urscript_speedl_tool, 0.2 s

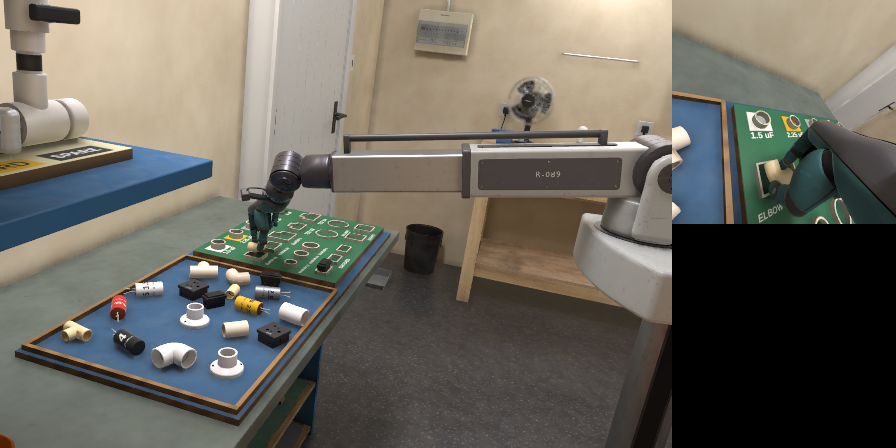R -136 469 1290, 0 100 0, -45 0 89, 1, tips 15 31 122, 16 62 122, 7 33 70, -8 28 64, -17 32 56. Base. Camera 1337, 3 30 95, 99 -11 0

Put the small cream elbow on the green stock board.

speedl(in_tool([0.003, 0.005, 0.013, -0.02, -0.02, 0.15]), a=5)
rq_move(255)
set_thumb([0.000, 0.000, 0.000])
set_index([0.000, 0.000, 0.000])
set_middle([0.000, 0.000, 0.000])
set_ring([0.000, 0.000, 0.000])
set_little([0.000, 0.000, 0.000])
set_base([0.000, 0.000, 0.00])
